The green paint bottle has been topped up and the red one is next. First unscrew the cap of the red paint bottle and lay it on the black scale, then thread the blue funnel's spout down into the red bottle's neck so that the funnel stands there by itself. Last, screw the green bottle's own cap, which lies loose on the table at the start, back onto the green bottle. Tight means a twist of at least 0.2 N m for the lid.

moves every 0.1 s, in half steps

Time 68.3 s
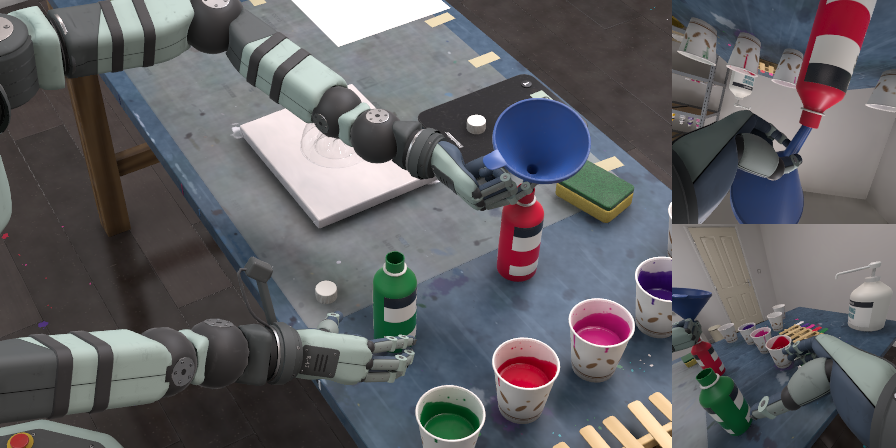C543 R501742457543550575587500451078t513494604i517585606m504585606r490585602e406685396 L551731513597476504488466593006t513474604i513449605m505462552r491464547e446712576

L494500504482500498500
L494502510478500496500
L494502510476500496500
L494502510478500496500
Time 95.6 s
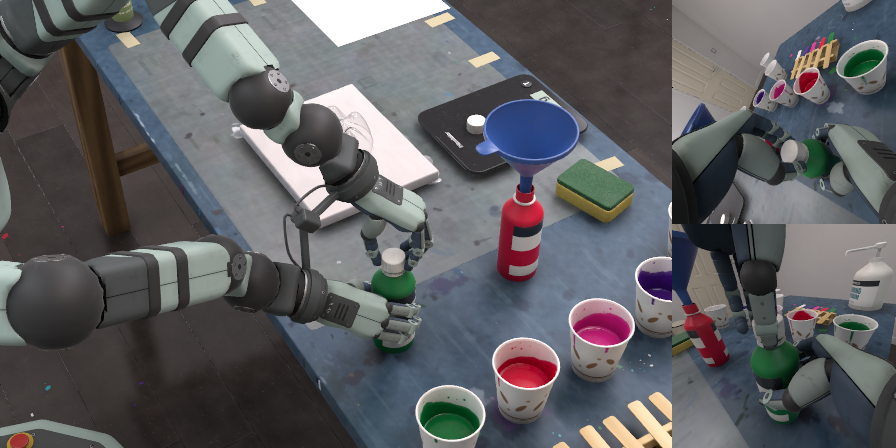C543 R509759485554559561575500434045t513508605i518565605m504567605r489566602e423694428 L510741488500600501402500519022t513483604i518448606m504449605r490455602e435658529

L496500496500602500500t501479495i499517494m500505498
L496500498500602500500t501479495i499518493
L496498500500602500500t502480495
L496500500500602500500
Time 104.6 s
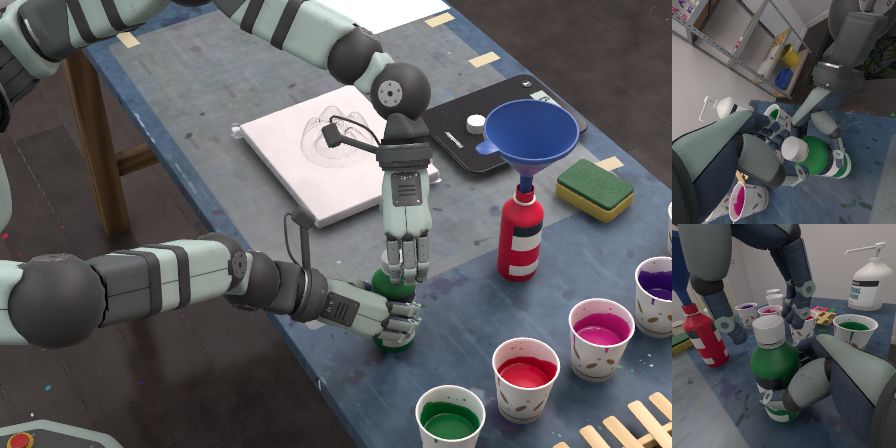C543 R509759485554559560575500433045t512508605i518564605m503566605r490566603e423694428 L510740487500600500493500600044t513489604i518432605m503432605r490432602e446672543

L494440498
Rt502541487r500494499 L494418500
L494434500
hold
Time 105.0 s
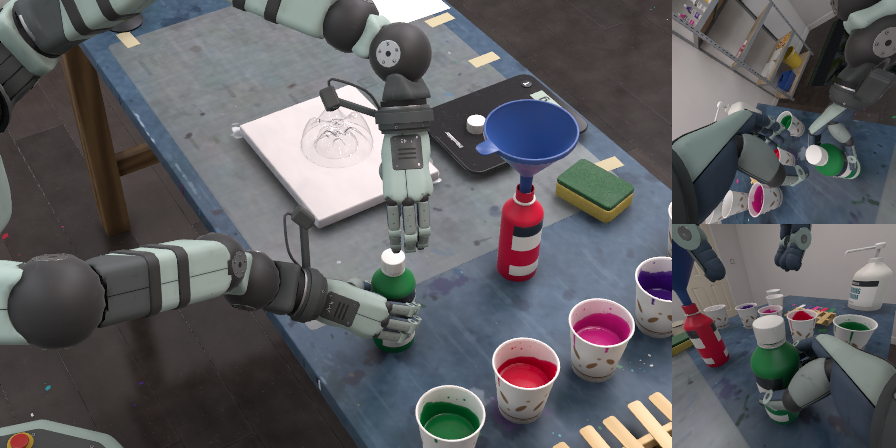C543 R509759485554559560575500433045t512508605i518564605m503566605r489566603e423693428 L510726487500600500493500600044t513489604i518432605m503432605r490432602e443667543

Rt501536490i499481495m501489497r501495499 L494496498
Rt500530493i499485497m501491498
Rr501496499
hold
hold
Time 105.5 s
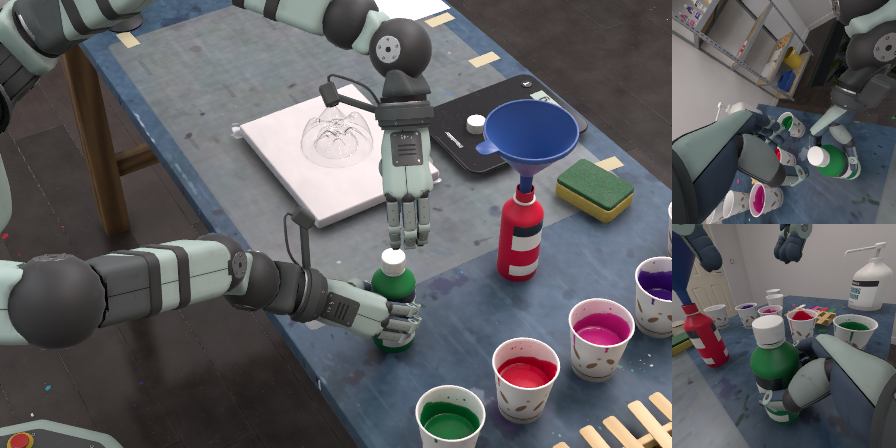C543 R509759485554559560575500433045t512508604i518565605m504566605r490566602e423694428 L510726487500600500493500600044t513489604i518432605m503432605r490432602e443667543

hold
L492500498
Rt501534491i499482496m500490498
Rt502538489i499480495m500489497
hold
Rt501523496i500488498m500493499r500497500 L492496502498498498500t500503500i500497500m500497500r500497500
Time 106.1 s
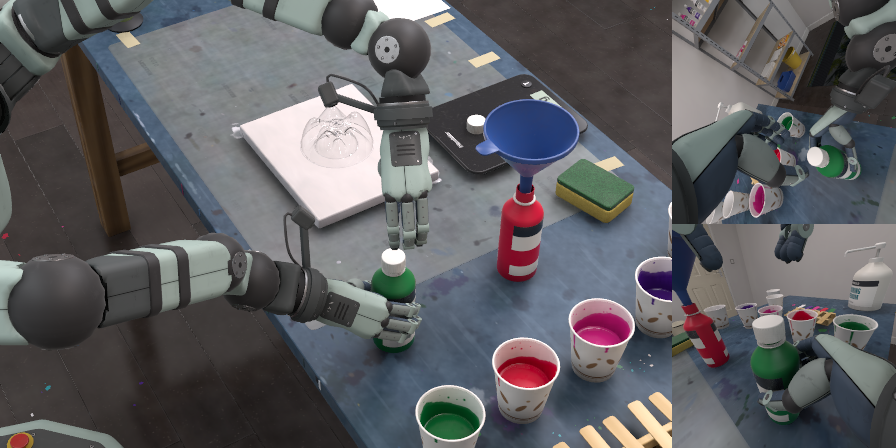C543 R509759485554559560575500433045t512508604i518565605m504566605r490566602e423694428 L510726487500600500493500600044t513489604i518432605m503432605r490432602e443667543

Rt500504500i500498500m500499500r500499500 L484490510488494496500t500506500i500494500m500494500r500494500
Rt500499500i500501500m500501500r500501500 L476480520478490496500t500509500i500491500m500491500r500491500
L465472529468484493500t500511500i500489500m500489500r500489500
Rt499500500i500501500m500501500r500502500 L457468533462480491500t500512500i500490500m500489500r500488500
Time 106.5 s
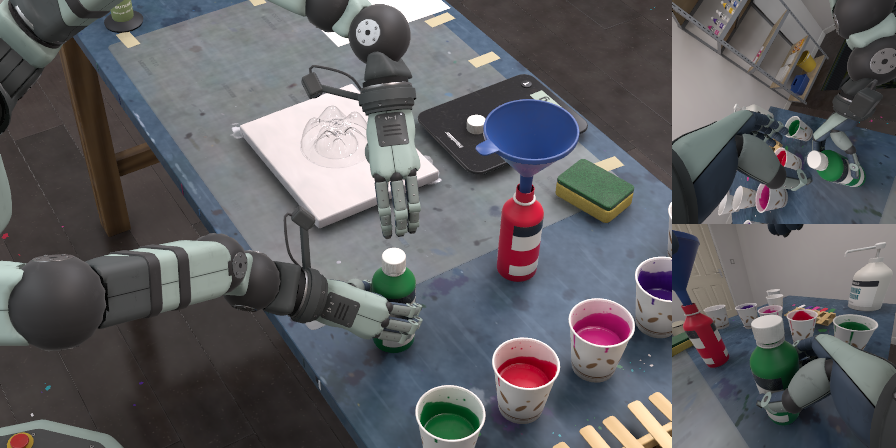C543 R509759485554559560575500433049t513505604i518566606m504568605r490567602e423694428 L506722491504599485486515598061t512497604i518424605m503424605r490423603e438661555

Ri500501500m500501500 L455466533460480491500t500512499i500489499m500489500r500490500
Rt500497500i500504500m500504500r500504500 L455464531460480491500t500509499i500491499m500490500r500492500
Rt500495499i500509499m500509500r500507500 L455466531460482491500r500494499
R494498496t500494500i500511499m500511500r500510500 L459470529462482491500m500497500
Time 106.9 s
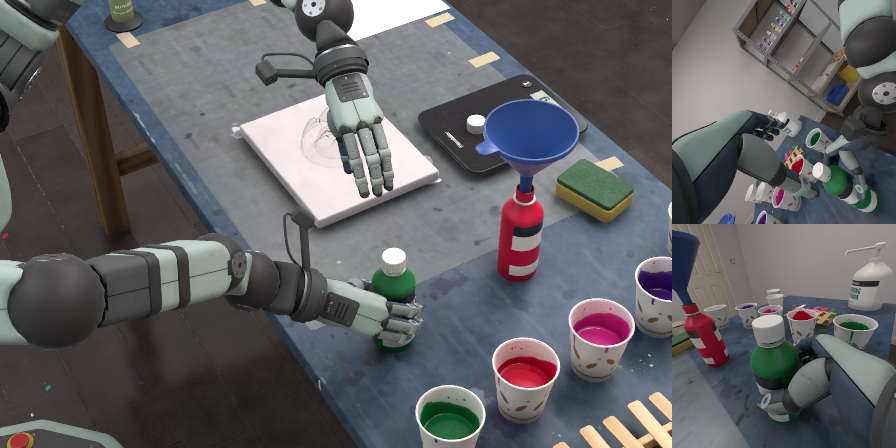C543 R509759485554559560575500433055t512503604i518570605m504572605r490571602e423694428 L497715497515590459474544586081t512510603i518411604m503411605r489412603e428660577

R488492490t500493500i500511500m500512500r500511500 L468478521470486493500t500501500
R480484482t500492500i500508500m500511500r500511500 L478486514482492498500r500499500
R471472465t500491499i500509500m500510500r500511500 L486492504492498500500
R459458451t500493499i500508499
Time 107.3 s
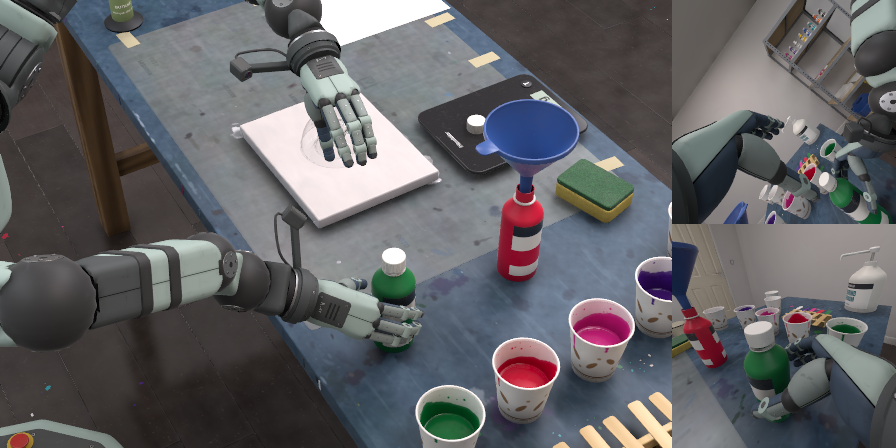C543 R506756482554559560575500433078t512494604i518583605m503586605r490584603e421690423 L493711500521582447470557576081t512510603i518411604m503410605r489410602e423663586

R445444439r500506500 L496500496500500500500
R443444441 L496500498
R453454451
R469472469
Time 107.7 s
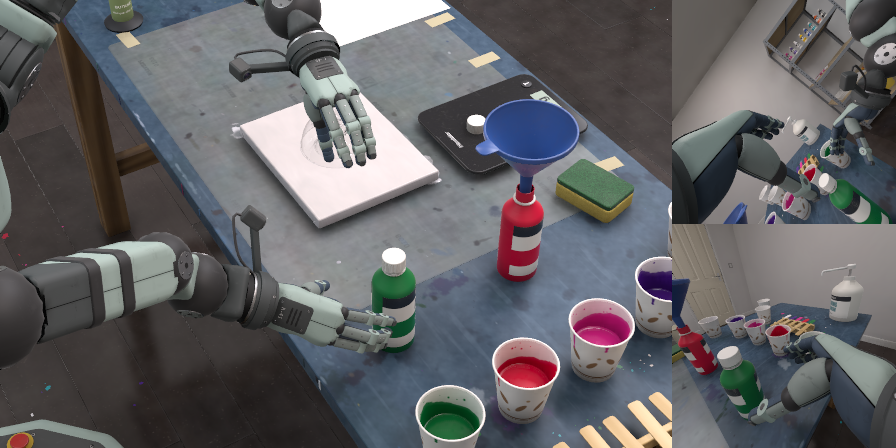C543 R496744470554558560574500433081t512490603i518589604m503589605r490590602e413680410 L493711500521582447470557576081t512511603i518411604m503410605r489410602e423664586

R486488486
hold
R498500498
hold
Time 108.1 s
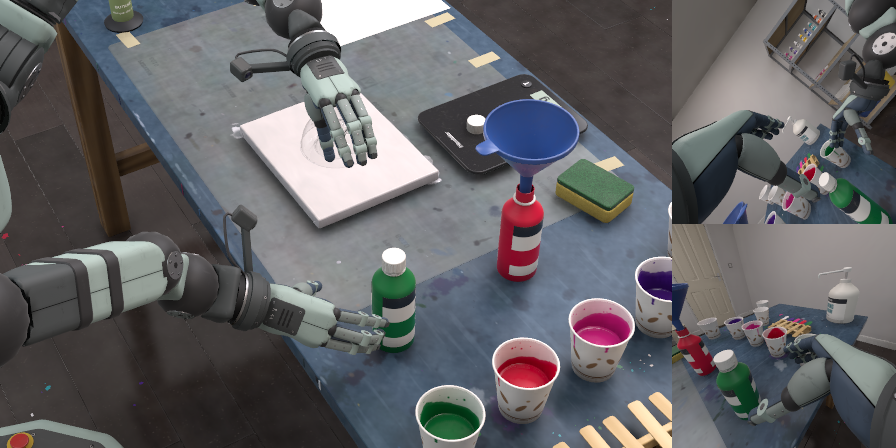C543 R494743468554559560574500433081t512490603i518589604m503589605r490590602e412678408 L493711500521582447470557576081t512511603i518411604m503410605r489410602e423664586

L494500498
hold
hold
hold
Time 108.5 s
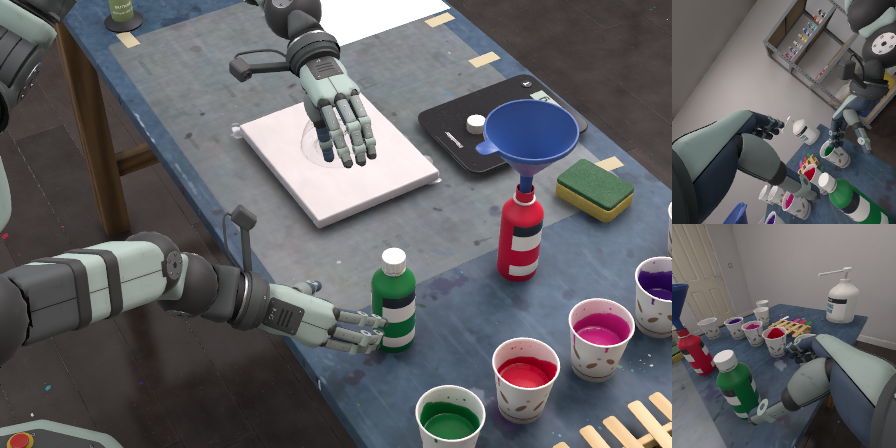C543 R494743468554559560574500433081t512490603i518589604m503589605r490590602e412678408 L493711500521582447470557576081t512511603i518411604m503410605r489410602e423664586

hold
hold
hold
R496500498
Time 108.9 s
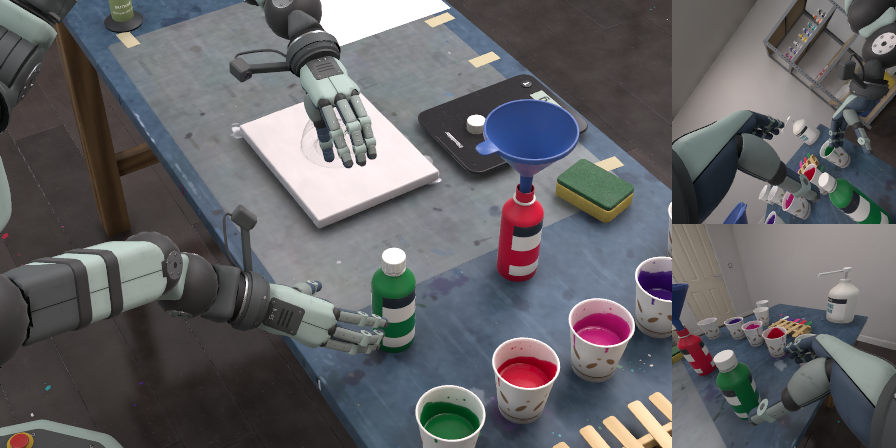C543 R494743468554559560574500433081t512490603i518589604m503589605r490590602e412678408 L493711500521582447470557576081t512511603i518411604m503410605r489410602e423664586

hold
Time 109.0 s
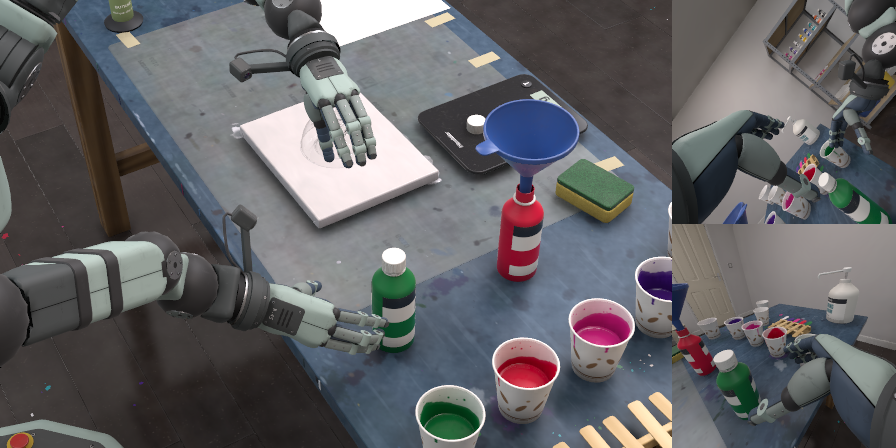C543 R494743468554559560575500433081t512490603i518589604m503589605r490590602e412678408 L493711500521582447470557576081t512511603i518411604m503410605r489410602e423664586

hold
hold
hold
hold
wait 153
done
